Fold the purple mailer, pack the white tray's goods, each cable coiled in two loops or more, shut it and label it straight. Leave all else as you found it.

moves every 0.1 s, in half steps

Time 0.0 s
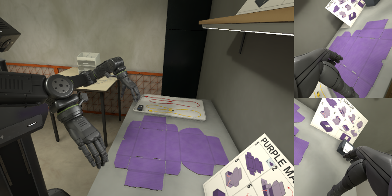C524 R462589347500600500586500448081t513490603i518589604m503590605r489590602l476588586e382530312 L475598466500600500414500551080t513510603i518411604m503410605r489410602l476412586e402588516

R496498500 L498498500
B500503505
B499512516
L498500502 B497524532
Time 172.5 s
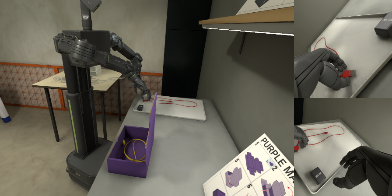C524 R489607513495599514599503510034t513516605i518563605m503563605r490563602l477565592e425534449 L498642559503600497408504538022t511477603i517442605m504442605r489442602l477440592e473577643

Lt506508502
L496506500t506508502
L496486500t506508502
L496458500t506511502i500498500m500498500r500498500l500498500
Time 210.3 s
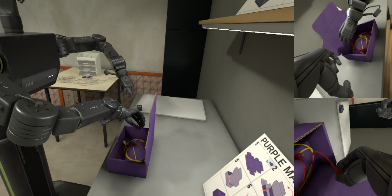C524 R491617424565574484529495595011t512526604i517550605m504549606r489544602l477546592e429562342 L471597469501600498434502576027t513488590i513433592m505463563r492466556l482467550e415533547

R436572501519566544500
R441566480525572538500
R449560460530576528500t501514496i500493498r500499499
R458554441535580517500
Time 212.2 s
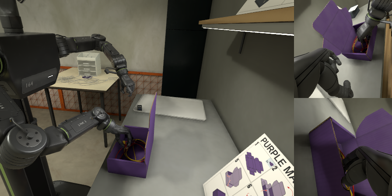C524 R477635413526594479587487548012t512526604i517550605m504549606r489543602l477546592e416581342 L471596469500600500434500576027t513488590i513433592m505463563r492466556l482467550e415533547

R502508452514474523500
R503510432520462534500
R505510428521460536500
R505514440520468530500
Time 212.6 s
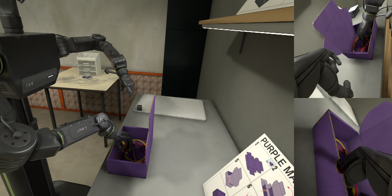C524 R477637405514598489579496561012t512526604i517551605m504549606r489543602l477546592e416574333 L471596469500600500434500576027t513488590i513433592m505463563r492466556l482467550e415533547

R505516458516478521500t501511497i500495498m500494497
R504512476t500504499i500498499m500498499
Rt500499500i500501500m500501500r500501500l500501500
Rt500499500i500501500m500502500r500502500l500502500
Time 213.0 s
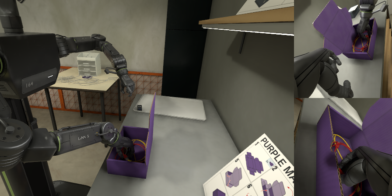C524 R477640401505600497573498568014t512524605i517551605m503549606r489543601l477546592e417569329 L471596469500600500434500576027t513488590i513433592m505463563r492466556l482467550e415533547

Rt500498500i500502500m500502500r500503500l500503500
Rt500498500i500502500m500503500r500503500l500503500
Rt500495500i500506500m500507500r500507500l501506500
Rm500508500r500510500l500511500
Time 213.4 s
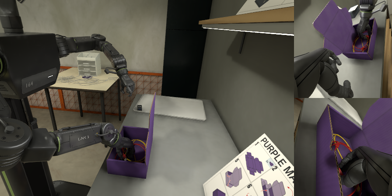C524 R477640400505600497573498568020t512522605i518555605m503553606r489547601l477550592e417569329 L471596469500600500434500576027t513488590i513433592m505463563r492466556l482467550e415533547

Rt500498500l501507500
Rm500502500r500508501l500506500
Rl500504499
hold
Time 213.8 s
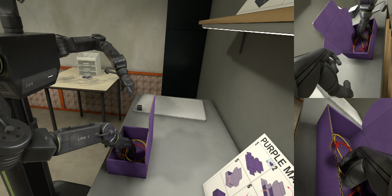C524 R477640400505600497573498568027t512519605i518559605m503559606r489558602l477559592e417569329 L471596469500600500434500576027t513488590i513433592m505463563r492466556l482467550e415533547

hold
hold
hold
hold
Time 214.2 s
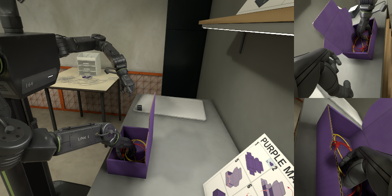C524 R477640400505600497573498568027t512519605i518559605m503559606r489559602l477561591e417569329 L471596469500600500434500576027t513488590i513433592m505463563r492466556l482467550e415533547

R498492500
R500460500
R500422500e509460483
R498394494500504500500e506444470
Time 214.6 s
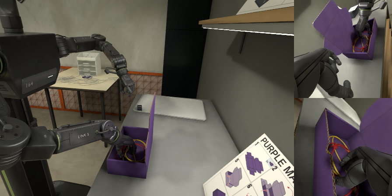C524 R478635401505600497573498568027t512519605i518559605m503559606r489559602l477561591e417567328 L471596469500600500434500576027t513488590i513433592m505463563r492466556l482467550e415533547

R490382479500508500500e497440460
R472382448502520502500e471440438
R454384416504530504500
R440388393504536504500
